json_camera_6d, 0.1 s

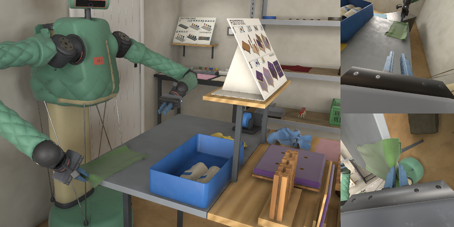R -322 237 1225, 37 51 77, -40 84 -37, 10. L -38 -10 1649, -45 59 -68, -88 -15 45, 18. Base. Camera 1385, 2 -96 -28
{"right": {"position": [-0.322, 0.237, 1.225], "rotation": [0.838, 0.171, -0.518, -0.398, 0.841, -0.367], "gripper": 0.010}, "left": {"position": [-0.038, -0.010, 1.649], "rotation": [-0.160, -0.796, -0.585, -0.881, -0.153, 0.449], "gripper": 0.018}, "base": [0.000, 0.000, 0.000]}

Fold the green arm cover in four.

{"right": {"position": [-0.320, 0.229, 1.224], "rotation": [0.838, 0.170, -0.518, -0.398, 0.840, -0.369], "gripper": 0.006}, "left": {"position": [-0.038, -0.010, 1.649], "rotation": [-0.160, -0.795, -0.585, -0.881, -0.153, 0.449], "gripper": 0.018}, "base": [0.000, 0.000, 0.000]}
